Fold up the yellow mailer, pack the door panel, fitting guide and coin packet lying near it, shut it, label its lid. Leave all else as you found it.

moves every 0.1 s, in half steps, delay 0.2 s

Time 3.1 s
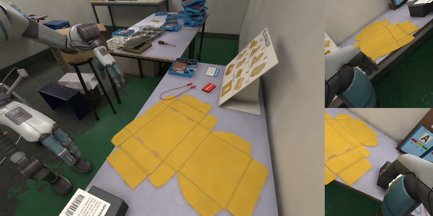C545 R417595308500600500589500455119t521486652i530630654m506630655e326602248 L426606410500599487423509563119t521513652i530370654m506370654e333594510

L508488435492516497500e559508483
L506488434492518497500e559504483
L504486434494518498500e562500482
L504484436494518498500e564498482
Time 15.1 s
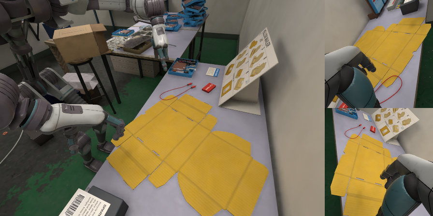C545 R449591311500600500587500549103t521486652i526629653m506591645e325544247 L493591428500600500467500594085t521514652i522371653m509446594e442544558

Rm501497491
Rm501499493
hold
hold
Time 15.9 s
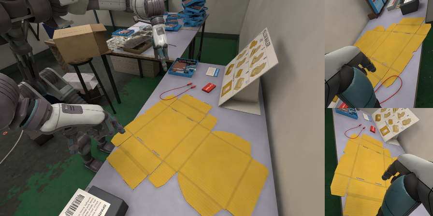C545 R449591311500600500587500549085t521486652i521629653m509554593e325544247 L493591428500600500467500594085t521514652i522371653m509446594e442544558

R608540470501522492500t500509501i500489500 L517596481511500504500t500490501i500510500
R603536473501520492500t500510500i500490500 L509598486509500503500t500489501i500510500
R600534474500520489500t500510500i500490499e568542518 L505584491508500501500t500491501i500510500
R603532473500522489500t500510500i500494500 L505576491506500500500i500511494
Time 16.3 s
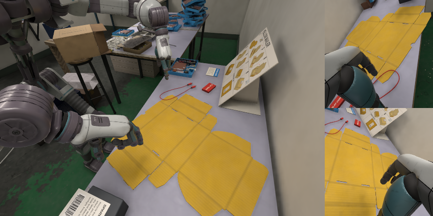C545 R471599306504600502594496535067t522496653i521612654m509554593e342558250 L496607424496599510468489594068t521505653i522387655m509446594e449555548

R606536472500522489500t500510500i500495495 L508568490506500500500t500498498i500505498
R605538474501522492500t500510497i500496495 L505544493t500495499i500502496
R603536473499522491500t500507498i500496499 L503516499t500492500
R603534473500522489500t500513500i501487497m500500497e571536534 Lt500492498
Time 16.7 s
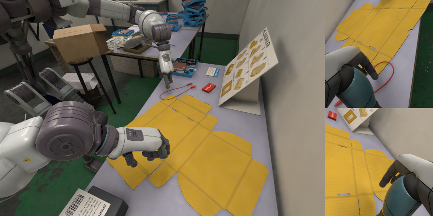C545 R490604301509600502597491522051t522507653i522603653m509554593e353564254 L497621423495599514468485593054t522497654i522399651m509446594e450561545

R596532475500522489500t500499500i500500499m499500500e567532532 Lt500495499
R563522484t500502498i500502500m500500501 Lt500497498e501494503
Rt500507500i500496500m500500498 Lt500497498i500501500m500500499
Rt500498498i500503500m500500501 Lt500495501i500505499m500500498
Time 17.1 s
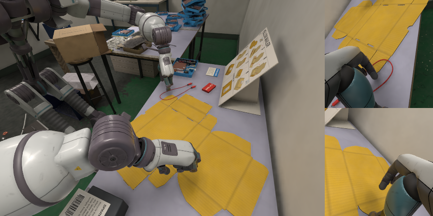C545 R511612296514599502599486507035t522519652i522593649m509554591e368572261 L497623423495599515467484593045t522488652i522399649m509446594e450562544

Rt500499501i500501500m500500501 Lt500500499i499500500m500499500
Rt500504501i500496499m500500498 Lt500499500i500501500
Rt501512500i502488498m500499496 Lt500495500i501504499m500500498
R504500499t501510500i501491499m500500496 L503502499t500490501i501509499m500501496
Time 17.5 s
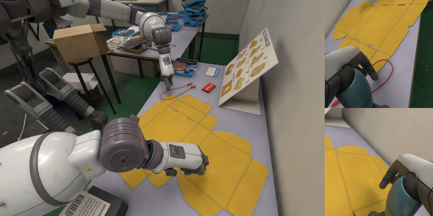C545 R514613296515599501599485505037t522518651i522597649m509554593e370573262 L497623422495599515467484593041t522485651i522401649m509445593e450561544

Rt500504500i500497500m500500496 L502500501
R502500501t500499500i500501500m500500496 Lt500507499i499493501m500500502
Ri500502500m500500496 Lt500508498i499492501
Rm500500496 Lt500504500i500497500m500500501
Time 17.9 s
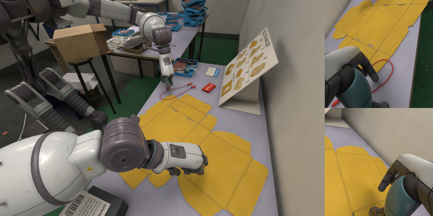C545 R515613296515599501599485505022t522528652i523587648m509554588e370573263 L498623422495599515467484593029t522477652i523409648m509446589e450561544

Rm500500496 Lt500495501i501506499m500500496
Rm500500496 L500510500t500490501i501510499
Rm500501497 L500524500m500500496
L500532500t500496500i500503500m500500496
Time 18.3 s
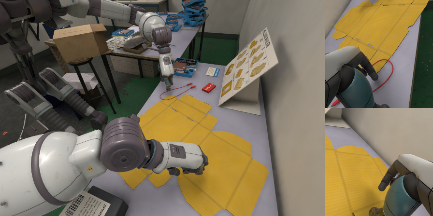C545 R515613296516599501599484505024t523527651i523589648m509554582e370573263 L498623423495599515467484593037t522482652i522404648m509446590e450561544

Rm500501499 L500528500t501500500m500500496
Rt500499500 L500518500i500499500m500500496
L500508500t500501500m500500496
Lm500500496
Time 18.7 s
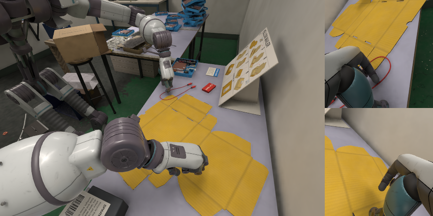C545 R515613296515599501599484505025t523527651i523589648m509555579e370573263 L498628423495599515468484593026t522474652i523411648m509446585e450563544

Lm500499497
hold
L494504511m500499499
L481504529m500499499
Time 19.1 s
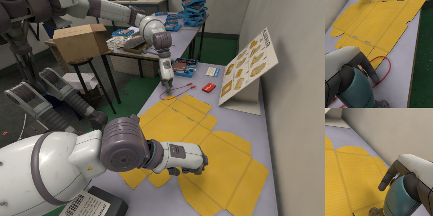C545 R515613296516599501599484505025t522526651i523589648m509556579e370573263 L498628422495599514467485593026t522475652i523412647m509445580e449563544

L472504543
L472502549i500500499
L477502553
L483502555
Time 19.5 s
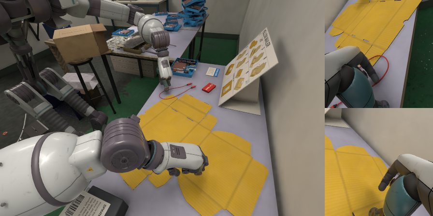C545 R515613296516599501599484505025t522526651i523589648m509556579e370573263 L494628428496599514467485593028t522475652i523410648m509444578e445559550

L488500557
L490500558t500501500i500499501
L494500557
L497500556t500502500
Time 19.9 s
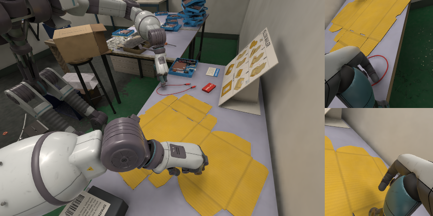C545 R515613296516599501599484505025t522526651i523589648m509556579e370573263 L490629439496599515467485593028t522475652i523410647m509444578e437551559

L501500558t500501500
L505502559
L507502558
L510500555t500499500
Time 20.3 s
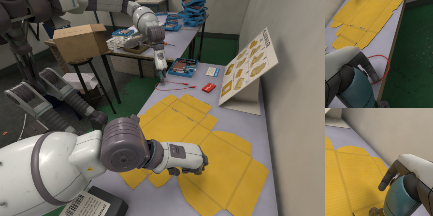C545 R515613296516599501599484505025t522526651i523589648m509556579e370573263 L489628450496599515467485593030t522477652i523409647m509444578e433545564

L513500553
L518500551
L516492540
L508474520
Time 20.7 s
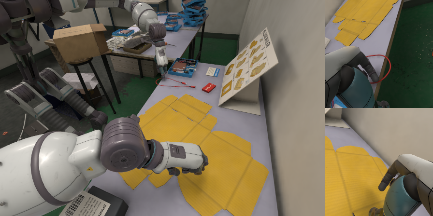C545 R515613296516599501599484505025t522526651i523589648m509556579e370573263 L491628461495599515467485593029t522476652i523409648m509444578e427537568

L501460503
L499456497
L500466500
hold
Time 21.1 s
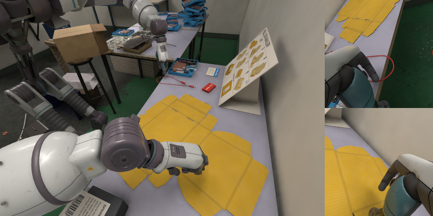C545 R515613296516599501599484505025t522526651i523589648m509556579e370573263 L493624466495599515467485593029t522476652i523409648m509444578e425532570

hold
hold
hold
hold
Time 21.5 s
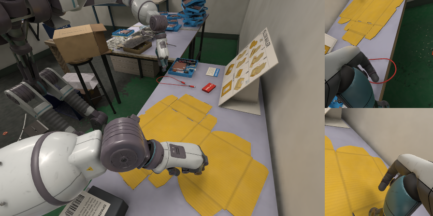C545 R515613296516599501599484505025t522526651i523589648m509556579e370573263 L493620466495599515467484593029t522476652i523409648m509444578e424530570

L499498497
hold
hold
hold
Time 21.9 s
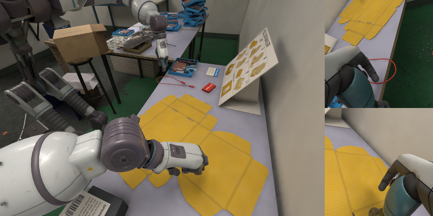C545 R515613296516599501599484505025t522526651i523589648m509556579e370573263 L493619466495599515467484593029t522476652i523409648m509444578e425531570

R501512498 L520498461497502501500
R499528497500502500500 L539496420494504500500e555568458
R501546498 L551498397494506500500e568580446
R500550500 L551496397494506498500
R500532500 L549496398492506497500
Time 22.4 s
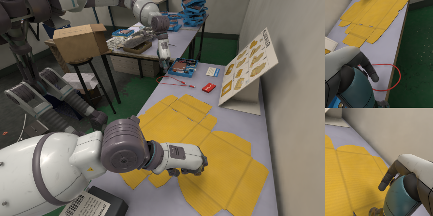C545 R515616295515599501599485504026t522526651i523589648m509556579e370575264 L498619456495599512469487594029t522476652i523409648m509444578e434541564

L547494402492506497500
L547494402492508497500
L548496400492508497500
L549496398492506497500
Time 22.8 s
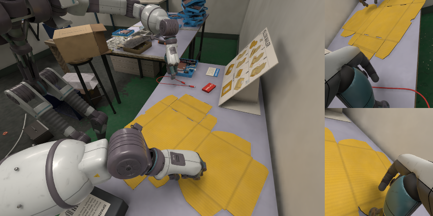C545 R515622295515599501599484504026t522526651i523589648m509556579e370576264 L508618437496600508473491596029t522476652i523409648m509444578e444553553

L549494398492506497500e555538418
L548494400492506497500e553530415
R498500499 L547494402492506497500
L547496402492506497500
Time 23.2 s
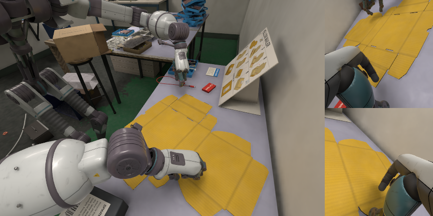C545 R515622295515599501599485504026t522526651i523589648m509556579e370576264 L518617416497600503478496597029t522476652i523409648m509444578e456563536

L548496400492506497500
L548496400492506497500
L548496400492506497500
L549496403492506497500e534508404
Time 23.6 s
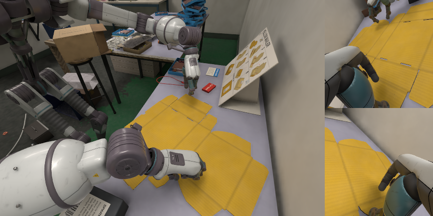C545 R515622295516599501599484504026t522526651i523589648m509556579e369577264 L529616396498600498483501598029t522476652i523409648m509444578e467569517

L549496403493506495500e532502403
L549496403491506495500e527502399
L548496400491506497500e522500395
L550494401492506497500
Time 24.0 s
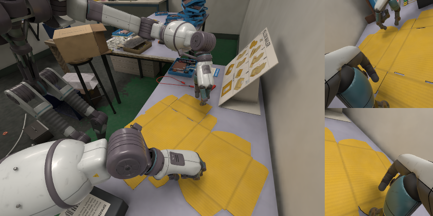C545 R515622295516599501599484504026t522526651i523589648m509556579e369577264 L540615375499600493488506599029t522476652i523409648m509444578e475571496

L549496403492506497500
L546502406493504495500
R500500500 L542514417493504495500
L528540446
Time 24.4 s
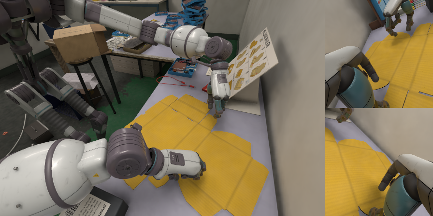C545 R515622295515599501599484504026t522526651i523589648m509556579e369576264 L551613352499599487493513599029t522476652i523409648m509444578e480570467

L512562477
L505550498
L504518501
hold
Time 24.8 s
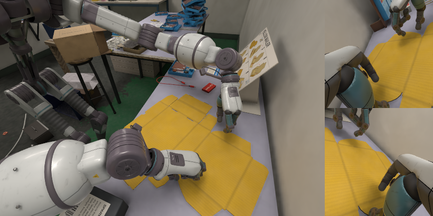C545 R515622295515599501599484504026t522526651i523589648m509556579e369576264 L556620342499599485495515599029t522476652i523409648m509444578e480571455

L498500499
hold
hold
R500516500 L499514502498502499500
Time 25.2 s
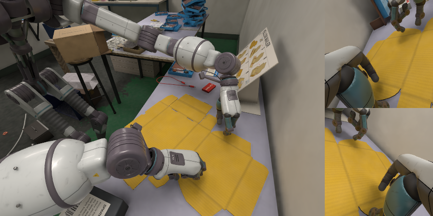C545 R515622295516599501599484504026t522526651i523589648m509556579e369576264 L557623342501599485495515599029t522476652i523409648m509444578e479572455

R500528500 L496524501
R501530503 L494526498
R504516506 L493516495
R507510515 L487512493e500502506
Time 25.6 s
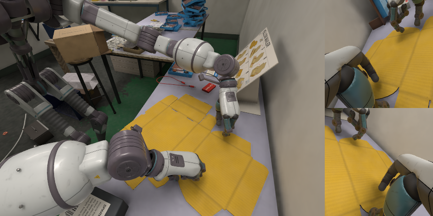C545 R515626295515599501599485504026t522526651i523589648m509556579e369578265 L556626342501599484496516599029t522476652i523409648m509444578e478574455

R510510525500498500500 L479510493
R514510533500492500500 L480510503500494500500t502500500
R513508536501486498500 L482510521500490500500
R511508540501484498500 L482510540497486501500
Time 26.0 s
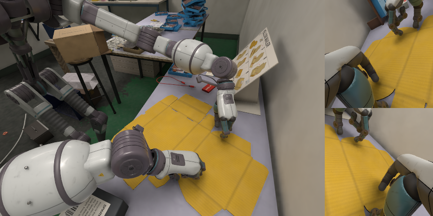C545 R516626298515599501599485505026t520526651i523589648m509556579e371579266 L554626341501599484496516599029t520476652i523409648m509444578e478574456

R511508542501482498500 L481508548497484501500
R510510544500482500500 L481508553499482502500
R511510542500480500500 L484508552499484502500
R511508542503480499500 L484508552500484500500
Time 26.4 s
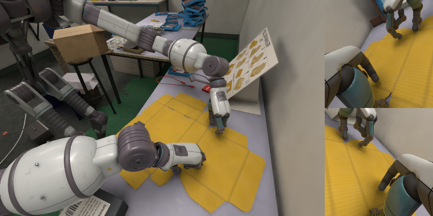C545 R518626305515599502598485516026t520526651i523589648m509556579e374579267 L549627347503599484487516598025t521472651i523409648m509444578e477577468

R511508540503482499500 L484508552500484500500
R509510541503482499500e517498506 L481508553499484502500
R508510543503480499500 L483508553499482502500
R510510544503480499500 L483508553500482500500
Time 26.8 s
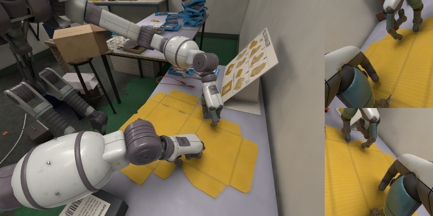C545 R519626313515599504595485529026t519526651i523589648m509556579e378579269 L546627357505599485475516596025t522472651i523409648m509444578e474579483

R511510540503482499500 L482508551500484500500
R506510525 L482508551500484500500e482500562
R502510511500496500500 L485508548500484500500e482498557
L491508533
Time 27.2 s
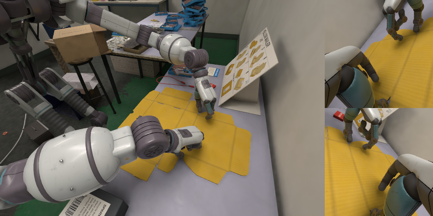C545 R521626321514599506590485542026t519525651i523589648m509556579e383578271 L542627367506599485464516592025t522472651i523409648m509444578e470580496

hold
R501508503503500499500 L499508502499500502500
hold
hold
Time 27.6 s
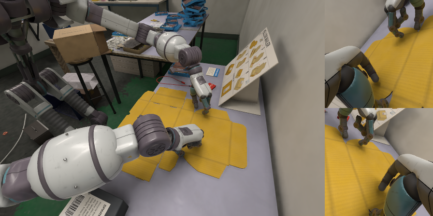C545 R521626322514599506589485543026t520526651i523589648m509556579e383578271 L539627374507599486457516589025t522472651i523409648m509444578e468580503

R501490496t502504500i500498499 L502490505
R507472486501498498500t503514498i501488497m500500501 L505474504502502501500
R522472463500490500500t503523495i503480494 L504470495504514499500
R532492446499484502500t503519495 L496480482508528501500
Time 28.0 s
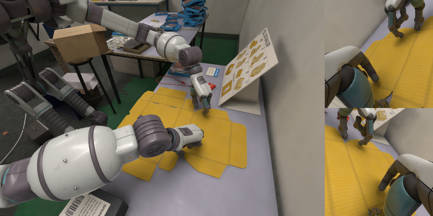C545 R521625322513599507589485543025t521527651i523588648m509556579e383578271 L539626374507599486457516589027t522474651i523409648m509444578e468580503

R538508435501480504500t499475500i498521498m500499513 L492494474510534501500
R541510432499478504500t498472496i498523494 L492498469509536503500
R539508437499478502500t500482488i500514492m500500510 L491498471510536501500
R531508447499480502500t501500486i501497494 L489494471510536501500
